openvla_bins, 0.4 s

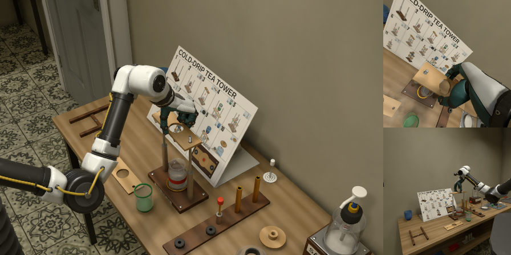R -44 -3 1319, -7 78 63, 81 -32 50, 54, tips 15 13 124, 22 83 125, 4 83 126, -10 43 57, -22 42 52. Base. Camera 1148, 0 -74 -67

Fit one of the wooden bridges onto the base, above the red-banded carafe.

128 136 135 128 128 128 105 128 128 128 128 128 128 128 128 128 128 128 128 128 128 128 128 128 128
